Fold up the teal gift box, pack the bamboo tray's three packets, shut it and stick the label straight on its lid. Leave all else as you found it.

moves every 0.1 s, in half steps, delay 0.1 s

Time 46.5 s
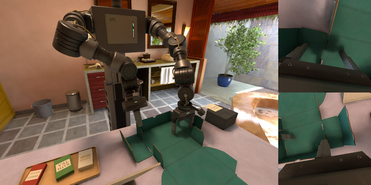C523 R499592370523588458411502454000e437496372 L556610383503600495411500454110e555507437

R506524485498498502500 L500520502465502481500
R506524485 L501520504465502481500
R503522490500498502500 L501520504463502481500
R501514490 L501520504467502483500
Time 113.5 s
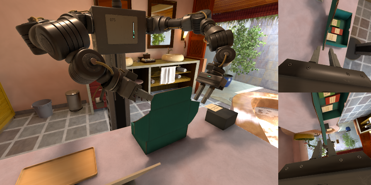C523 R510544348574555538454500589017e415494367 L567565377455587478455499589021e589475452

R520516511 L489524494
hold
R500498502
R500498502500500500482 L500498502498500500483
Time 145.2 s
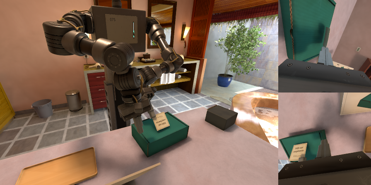C523 R500581348519598493414514451000e431495370 L513580369536564432530423444000e553534454

hold
hold
hold
hold
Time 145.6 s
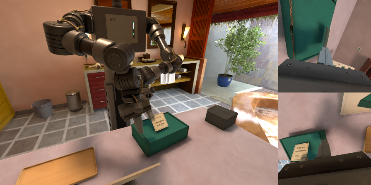C523 R500581348519598493414514451000e431495370 L513580368536564433530423443000e553534454

R498498502 L498498502
hold
hold
hold
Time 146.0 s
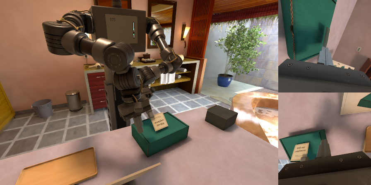C523 R500581348519598493414514451000e431495370 L513579369536564432530423443000e553534454

R531504520498500502500 L494528511
R566510537497500507500 L486554518500502500500
R591518554494500511500 L487562520
R595524557492502513500 L494546515
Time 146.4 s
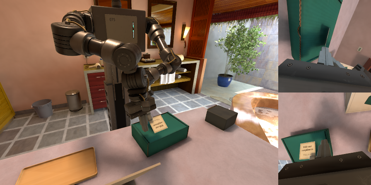C523 R507583352517598492414511451000e437495372 L511586371536564432530423443000e552534454

R583534557492504513500 L499528508
R566542551492504513500 L499516504
R537542533495502509500
R518536516 L496502501500500500512
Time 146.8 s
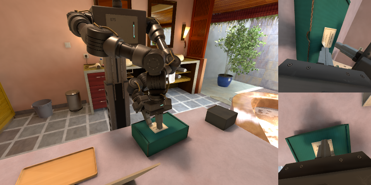C523 R522589362508599487412501452000e460498384 L511591372536564432530423443000e551535454

R505522503 L498496500
R500510500 L498492500
L496496501502502500500
L496498503
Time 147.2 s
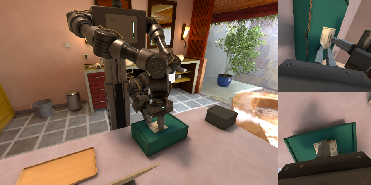C523 R523592364507599486412500452000e465501389 L511590372536564432530423444012e551535454

hold
L500500500
hold
hold
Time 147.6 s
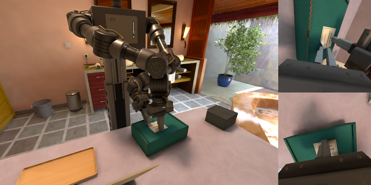C523 R523592364507599486412500452000e465501389 L511590372535564432530423443012e551535455

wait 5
R500502498 L502502498
hold
hold
hold
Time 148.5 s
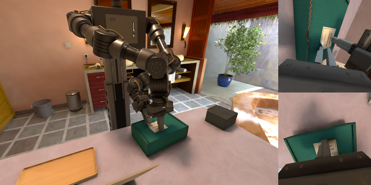C523 R523592363507599486412500452000e465501389 L511590372535564432530423443012e551535455

R500500500
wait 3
R500500500500500500540 L485494524
R500500500500500500540 L477488550
R498494500500500500540 L493478574
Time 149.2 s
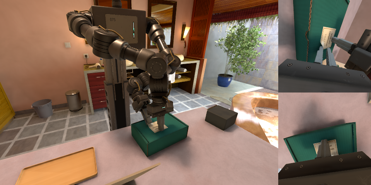C523 R524592364507599486412500452000e464501388 L510590373535564432530424443012e552535455

R496488503500500500511 L525472577500500500540
R494488511 L557470571500500500540
R491494522 L578472561500500500540
R487500524 L589474556500498500535
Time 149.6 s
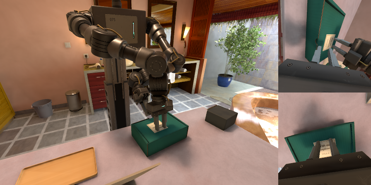C523 R523591364507599486412500452022e463500387 L513585387535564432530424443031e562533458

R489504520 L591474554
R492512511 L588474552
R497518507500500500538 L584476548
R499514504 L558484534
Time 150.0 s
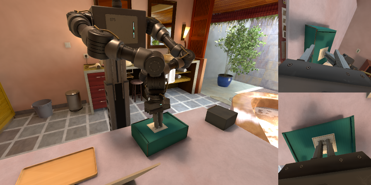C523 R521592368507599486412500452013e460501385 L530580398535564432530424443066e579527466

hold
R500506502
hold
hold
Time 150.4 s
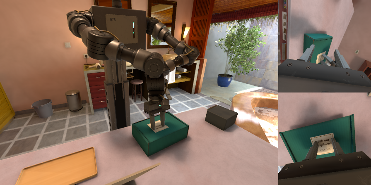C523 R521593369508599486412500452051e460502385 L537578402535564432530423443066e586523470

R498504498
R498496500
R496488503500500500462
R494486511
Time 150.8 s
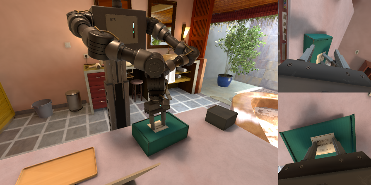C523 R521592369507599486412500452051e459501385 L537578402536564432530424443066e586524470

R489490520
R485498524
R489504520
R494514513
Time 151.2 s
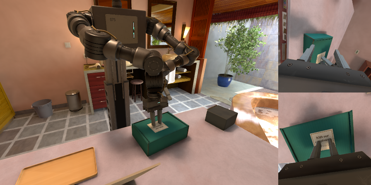C523 R519591372507599486412500452013e457502383 L537578402536564432530424443066e586524470

R497518505500500500538
R498514502
hold
hold
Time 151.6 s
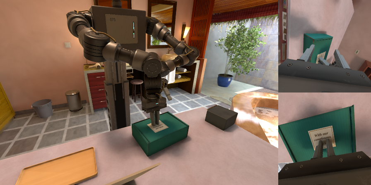C523 R518593374508599486412500452021e456503384 L537578402536564432530424443066e586524470

hold
hold
hold
hold
R497482496
